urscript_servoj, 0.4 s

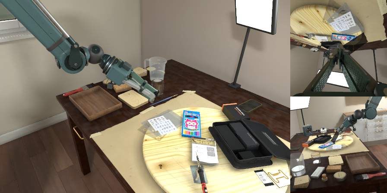R joints -39 29 150 -44 54 54, 792 395 206, 81 -7 -58, 3 100 -7, 1. Torso joints 128. Camera 849 -392 684, -9 84 -53, 99 10 0
servoj([-0.6784, 0.5064, 2.6166, -0.7757, 0.9376, 0.9407])
rq_move(253)
set_torso([0.128])

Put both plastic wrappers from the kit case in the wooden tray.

servoj([-0.8186, 0.4864, 2.6523, -0.8243, 1.0856, 1.1012])
rq_move(255)
